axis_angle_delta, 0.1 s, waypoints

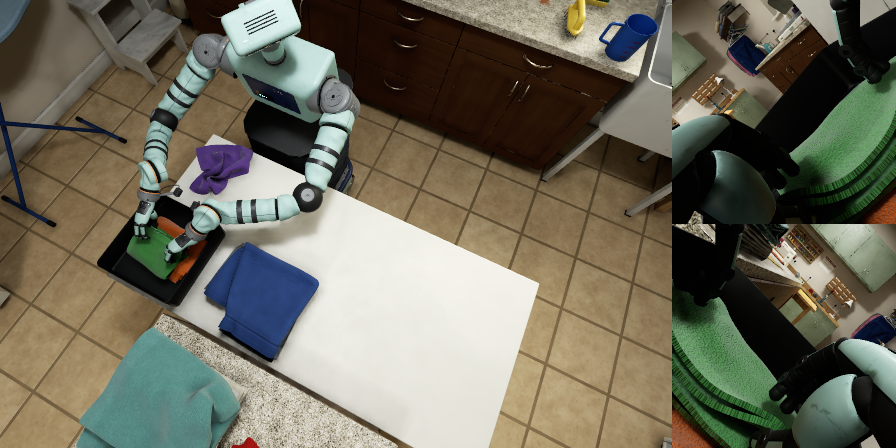R 687 -152 865, 33 7 -94, 94 7 34, 26, tips 13 20 105, 18 59 106, 4 58 106. L 709 -28 865, 30 -18 -94, -87 35 -34, 27, tips 13 -20 104, 18 -59 106, 3 -59 106. Base. Camera 806 564 2014, -34 -16 -93, -45 89 1

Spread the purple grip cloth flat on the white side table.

right position: -0.5 0.1 0.0; rotation: -0.14 0.98 0.15 3.3; gripper: 4.0; thumb: 0.0 -0.6 0.0; index: 0.0 0.5 -0.1; middle: 0.0 0.6 -0.1
left position: -0.5 0.1 0.0; rotation: 0.47 0.88 0.00 3.2; gripper: 3.9; thumb: 0.0 0.6 0.0; index: -0.1 -0.5 -0.1; middle: 0.1 -0.6 -0.1
base: 0.1 -0.1 0.0
